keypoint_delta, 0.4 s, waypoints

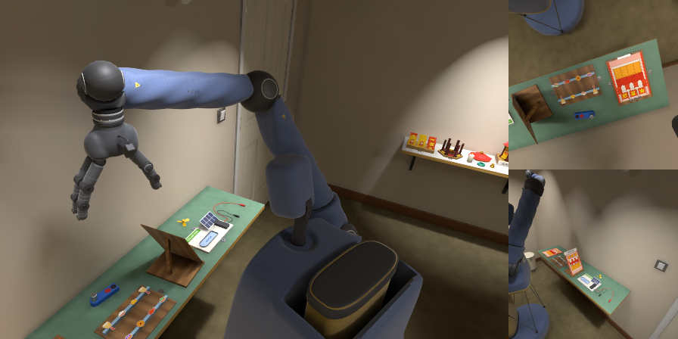R -280 468 684, 0 100 0, -74 0 -68, 152, tips 0 -92 177, 15 90 178, -15 90 178. Base. Camera 1950, 3 49 87, 100 -7 0

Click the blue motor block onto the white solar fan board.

R489511509520495478509505505t500508500i500492500m500492500 B500500500
